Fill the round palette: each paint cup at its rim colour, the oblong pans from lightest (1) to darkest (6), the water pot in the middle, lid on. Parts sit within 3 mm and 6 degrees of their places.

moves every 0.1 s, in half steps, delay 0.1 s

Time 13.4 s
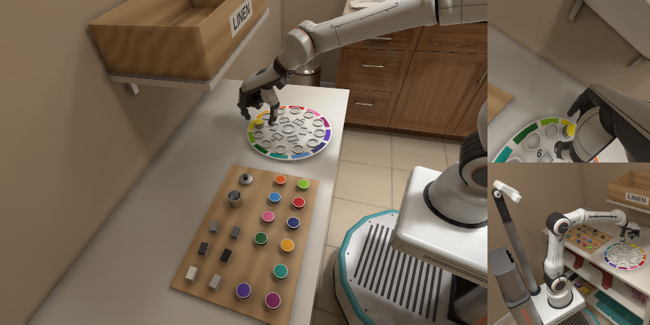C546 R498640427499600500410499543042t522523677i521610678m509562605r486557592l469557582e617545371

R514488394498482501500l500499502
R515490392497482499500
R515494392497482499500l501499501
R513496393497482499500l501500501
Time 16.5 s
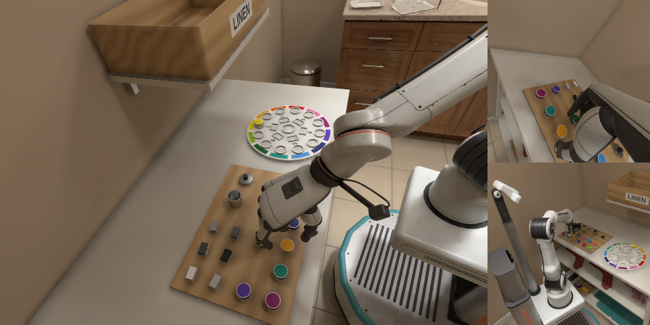C546 R509645323500600499402500482042t522523677i521610678m509562605r486557594l470556585e633543361

hold
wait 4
R501514502t499507500i500495500
R501530502t499512500i500490500
R501530502t500513500i500489500
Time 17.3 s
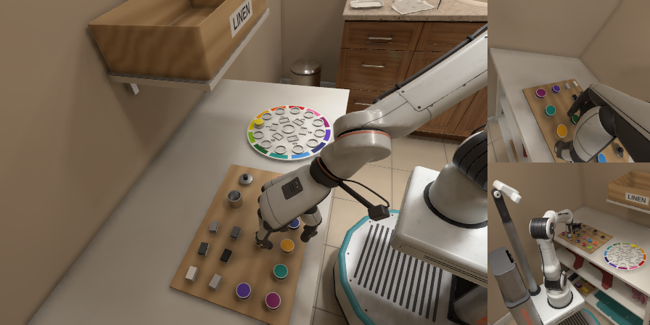C546 R509647323500600499402500482036t521527677i521607678m509562605r486557594l470556585e632543361

R500516500t500511500i500489500
R501506502t500511500i500489500
Rt500504500i500489500
Rt501503499i501497499m500500499r500500499l500500499
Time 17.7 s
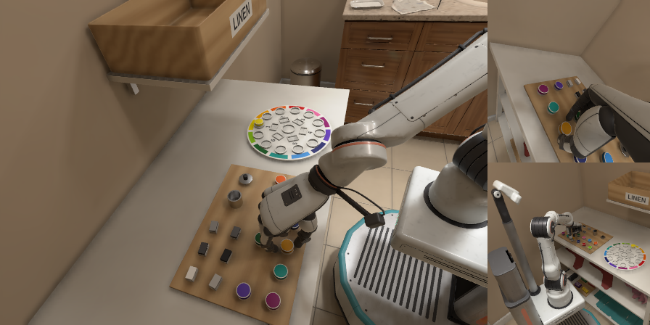C546 R509651323500600499402500482014t521542677i521593678m509562605r486557594l470556585e631543361

Rt501506498i501495498m500500496r500500496l500500497
Rt501511497i501494498m500499495l501500496
R502492499t501509498m500500495r500500496l501501496
R503484501i501493498m500500495r500500496l501501496
